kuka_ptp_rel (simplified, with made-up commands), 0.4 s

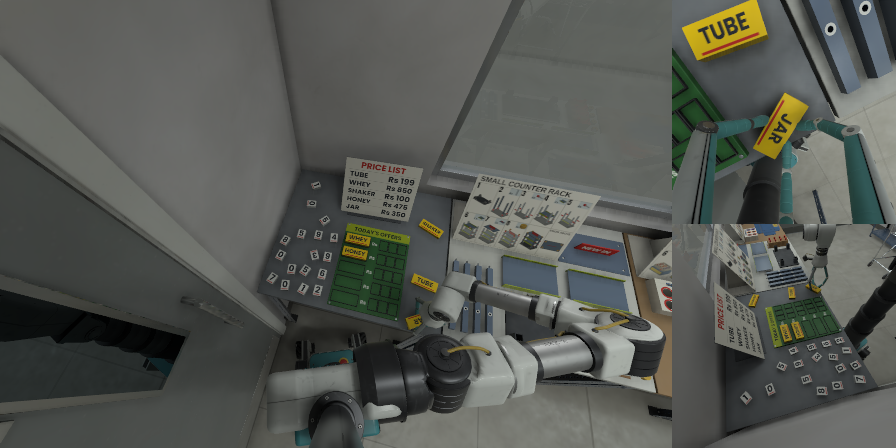R joints 62 92 -108 134 -126 58 42, 178 -342 22, 0 0 -100, -98 -18 0, 40, tips 0 -32 199, 18 16 197, -18 16 197. Torso joints 448. Base. Camera 40 -19 1154, 45 -5 -89, -12 -99 -1

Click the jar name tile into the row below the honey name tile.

PTP_REL {A1 2.16, A2 -3.48, A3 5.21, A4 2.34, A5 4.68, A6 6.86, A7 -17.30}
GRIP(37.0)
SET_thumb({thumb_x 0.0, thumb_y -14.8, thumb_z 4.4})
SET_index({index_x 22.5, index_y 9.1, index_z 7.9})
SET_middle({middle_x -21.7, middle_y 9.1, middle_z 7.8})
